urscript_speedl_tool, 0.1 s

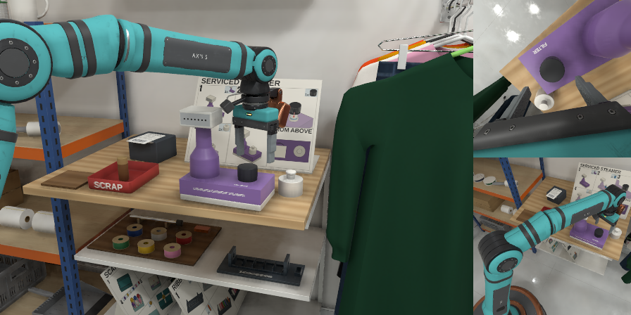R 44 320 1035, 0 100 0, -75 0 66, 88. Camera 443, 0 30 95, 100 1 0

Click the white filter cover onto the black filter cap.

speedl(in_tool([-0.179, -0.090, 0.039, 0.00, 0.00, -0.20]), a=5)
rq_move(51)
